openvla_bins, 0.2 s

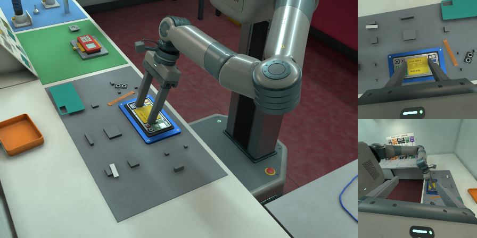R -181 -450 1189, 62 73 -27, -78 55 -30, 128. L -98 -24 1167, -34 82 45, -50 -57 65, 72. Base. Camera 754, 4 -77 -63

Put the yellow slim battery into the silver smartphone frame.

128 128 128 128 128 128 255 128 128 128 128 128 128 174 128 128 128
